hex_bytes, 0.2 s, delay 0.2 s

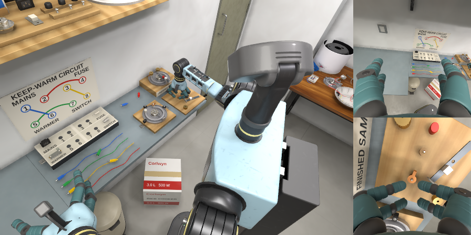R 81 940 996, 0 100 0, 94 0 -33, 18, tips 19 -17 109, 19 17 109, -19 17 109, -19 -17 109. L -208 489 183, -62 46 63, 66 -12 74, 112, tips 19 66 131, 19 -66 131, -19 -66 131, -19 66 131. Base. Camera 976, 6 75 66, 100 -8 0

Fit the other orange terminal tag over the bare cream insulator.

8047FA82A800800800D6C800800800800800800800800800800800800800800800800800800000800800800800800800800800800800800800800800800
